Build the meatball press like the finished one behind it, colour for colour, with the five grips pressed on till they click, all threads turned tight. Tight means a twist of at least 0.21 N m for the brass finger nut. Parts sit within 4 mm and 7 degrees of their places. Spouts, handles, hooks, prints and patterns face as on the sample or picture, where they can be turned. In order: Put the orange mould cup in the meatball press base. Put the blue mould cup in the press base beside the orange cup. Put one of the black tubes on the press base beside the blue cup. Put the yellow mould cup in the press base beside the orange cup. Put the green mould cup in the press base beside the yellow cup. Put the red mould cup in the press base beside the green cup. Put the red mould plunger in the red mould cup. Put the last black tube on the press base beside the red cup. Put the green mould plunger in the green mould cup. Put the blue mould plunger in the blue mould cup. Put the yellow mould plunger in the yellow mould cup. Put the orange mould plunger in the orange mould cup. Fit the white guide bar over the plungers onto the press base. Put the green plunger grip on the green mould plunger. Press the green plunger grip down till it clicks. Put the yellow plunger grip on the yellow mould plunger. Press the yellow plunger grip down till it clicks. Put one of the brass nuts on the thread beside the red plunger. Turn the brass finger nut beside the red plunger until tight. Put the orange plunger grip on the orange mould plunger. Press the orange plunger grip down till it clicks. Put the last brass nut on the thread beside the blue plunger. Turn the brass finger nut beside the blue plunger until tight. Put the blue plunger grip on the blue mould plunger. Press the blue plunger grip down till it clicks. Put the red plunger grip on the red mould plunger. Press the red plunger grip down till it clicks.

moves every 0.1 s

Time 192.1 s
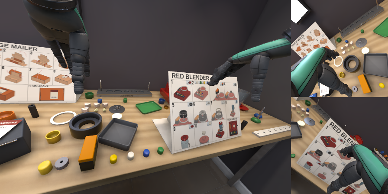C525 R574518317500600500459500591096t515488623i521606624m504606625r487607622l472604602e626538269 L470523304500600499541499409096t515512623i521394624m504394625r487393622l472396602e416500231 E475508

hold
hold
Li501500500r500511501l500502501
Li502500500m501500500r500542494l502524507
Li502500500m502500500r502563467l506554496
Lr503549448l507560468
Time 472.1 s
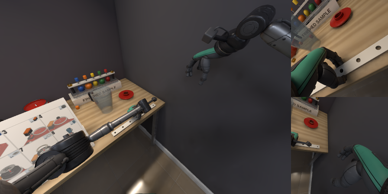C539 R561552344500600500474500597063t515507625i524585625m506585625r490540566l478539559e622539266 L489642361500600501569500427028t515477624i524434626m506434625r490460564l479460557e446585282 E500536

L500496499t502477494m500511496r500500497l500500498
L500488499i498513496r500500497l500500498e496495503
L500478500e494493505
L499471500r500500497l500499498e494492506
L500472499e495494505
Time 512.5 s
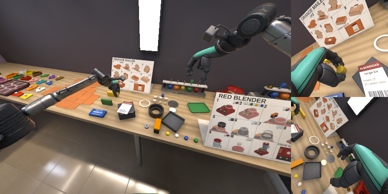C539 R561551344500600500474500597063t515507625i524585625m506585625r490540566l478539559e622539266 L454606383500600500499500400017t515470624i524438625m506438625r490458556l478459551e411556285 E500536

L494499506500499500500
hold
hold
hold
B501499497
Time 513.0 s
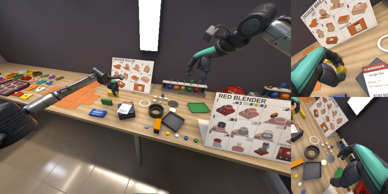C539 R561551344500600500474500597063t515507625i524585625m506585625r490540566l478539559e622539266 L452606384500600500499500400017t515470624i524438625m506438625r490458556l478459551e411556285 E500536

B504497490
B509493478
B514490465
B518486453
L502501502500500501500t500486496m500505498r500499500 B522482443
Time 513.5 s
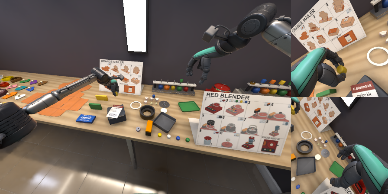C539 R561551344500600500474500597063t515507625i524585625m506585625r490540566l478539559e622539266 L452606385501600500499500400017t515470624i524438625m506438625r490458556l478459551e412556285 E500536

B525478434
B528476427
B530475421
B531474417
L501499500 B532473414
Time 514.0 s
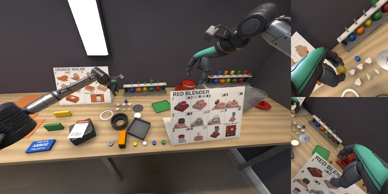C539 R561551344500600500474500597063t515507625i524585625m506585625r490540566l478539559e619539267 L452607384500600500499500400017t515470624i524438625m506437625r490457556l478459551e408556280 E500536

B532472414
B531473416
B529474421
B528476426
B526479433
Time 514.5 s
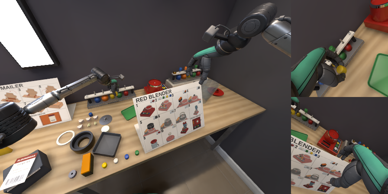C539 R561552344500600500474500597063t515507625i524585625m506585625r490540566l478539559e619539267 L452606384500600500499500400017t515470624i524438625m506437625r490457556l478459551e408556281 E500536

B522482442
B518485452
B514489463
B510493475
B505497488
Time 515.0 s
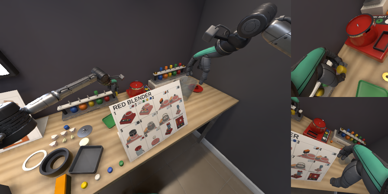C539 R561552344500600499474500597063t515507625i524585625m506585625r490540566l478539559e621539265 L452606384500600500499500400017t515470624i524438625m506437625r490457556l478459551e411556285 E500536

hold
hold
hold
hold
hold
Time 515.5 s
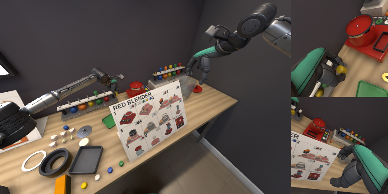C539 R561551344500600500474500597063t515507625i524585625m506585625r490540566l478539559e622539266 L452606384500600500499500400017t515470624i524438625m506437625r490457556l478459551e411556285 E500536

hold
hold
hold
L490492500500497500500
L479484500500494500500
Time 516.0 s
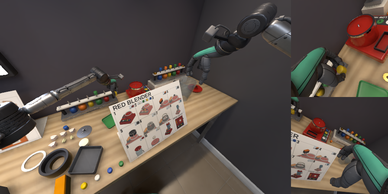C539 R561551344500600500474500597063t515507625i524585625m506585625r490540566l478539559e622539266 L450605385500600500502500400017t515470624i524438625m506437625r490457556l478459551e411556285 E500536

L465475501500490500500t502486496i498508497
L456473501500487500500
L448478501501485500500
L443487501501483500500
L441497501500483500500e488494491
